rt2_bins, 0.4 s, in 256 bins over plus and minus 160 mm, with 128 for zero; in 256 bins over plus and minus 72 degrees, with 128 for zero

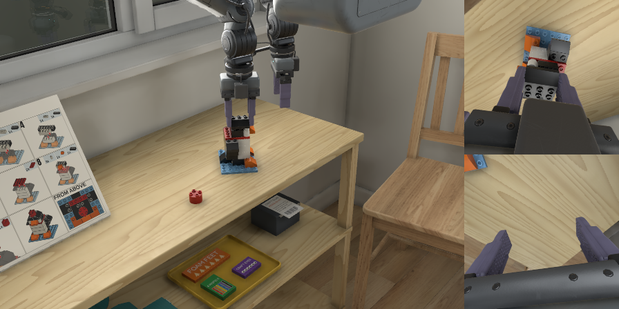R 339 -210 122, 0 0 -100, 76 -65 0, 94. L 301 4 132, 1 0 -100, 65 76 1, 46. Base. Camera -604 937 719, 63 -62 -47, -72 -70 -3

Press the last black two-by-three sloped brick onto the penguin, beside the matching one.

0 128 128 128 128 128 128 0 128 128 119 128 128 128 156 128 128 128
